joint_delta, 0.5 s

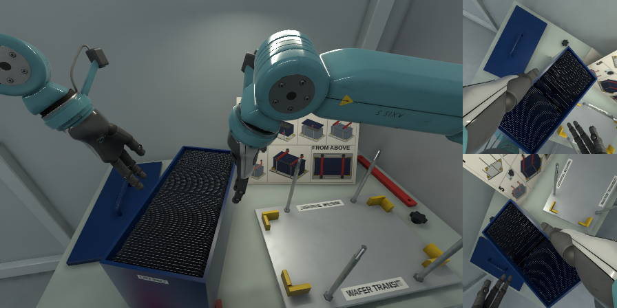R joints 119 23 -83 109 -88 74 6, 505 57 994, 24 86 -46, 10 -49 -87, 30, tips 56 104 74, 27 144 97, 4 154 102. L joints 126 55 -94 108 115 -73 130, 519 138 993, -5 -88 -47, -27 -44 86, 30, tips 56 -104 74, 27 -143 97, 4 -153 102. Torso joints 160. Base. Head 0 36. Camera 224 0 1227, 81 0 -59, 0 -100 0

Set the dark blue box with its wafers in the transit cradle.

R480498485503475486504501t499500500i500499500m500500500 L476501493507484523503500t500500501i500500501m500501501 B500500500
